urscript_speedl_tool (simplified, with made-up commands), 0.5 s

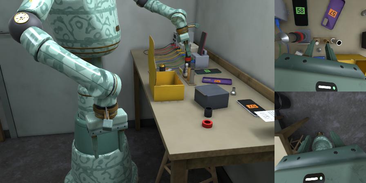R -97 452 621, -1 100 -2, -92 -1 -39, 66. L 289 368 1420, 31 95 -4, -11 0 -99, 36. Base. Camera 1346, -1 39 92, 100 3 0

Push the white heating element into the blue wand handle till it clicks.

right: speedl(in_tool([0.000, 0.000, 0.000, 0.00, 0.00, 0.00]), a=5)
right: rq_move(102)
left: speedl(in_tool([-0.016, -0.012, 0.052, 0.02, -0.04, -0.07]), a=5)
left: rq_move(171)
set_base([0.000, 0.000, 0.000])
